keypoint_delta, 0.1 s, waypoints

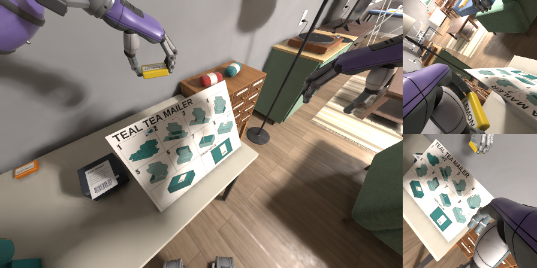R 299 196 261, 0 100 0, -87 0 50, 70, tips 15 4 124, 21 89 125, 4 89 125, -13 90 122. L -122 160 356, -8 97 21, -94 -1 -35, 61, tips 15 -8 124, 21 -84 125, 4 -84 125, -12 -84 122. Base. Head 0 50. Camera 518, 0 77 64, 100 0 0

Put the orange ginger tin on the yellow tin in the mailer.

R497499499505500497498500502t500500500i500500500m500500500r500500500 L497499499514501505488501495t501482499i500511499m500505499r500503500 B485525562 E502500
